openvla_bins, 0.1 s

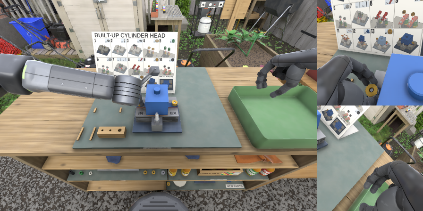R 325 -49 385, 1 68 73, -25 -71 66, 26, tips 15 27 124, 24 67 125, 6 67 125, -10 40 66, -21 39 60. L -82 -13 557, 27 48 83, 62 57 -53, 22, tips 17 -31 125, 24 -64 126, 6 -72 125, -10 -40 66, -21 -39 59. Base. Head 0 45. Camera 495, 0 -68 -73

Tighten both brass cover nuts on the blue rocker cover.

128 128 128 128 128 128 68 128 128 128 128 128 128 128 128 128 128 128 128 128 128 128 128 128 128 129 143 144 6 129 119 123 128 133 126 128 133 126 128 128 127 128 128 128 128 128 128 128 128
